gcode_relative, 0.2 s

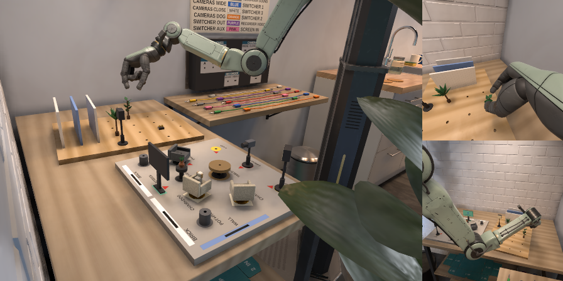R 669 189 150, -10 50 -86, 98 20 0, 14, tips 19 33 148, 20 79 150, 8 52 89, -14 49 80. Base. Camera 60 1111 397, 27 -88 -40, -95 -32 5

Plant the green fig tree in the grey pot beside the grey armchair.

G91 G1 X14.1 Y-19.6 Z-25.8 A2.3 B0.7 C-4.2 S13.3
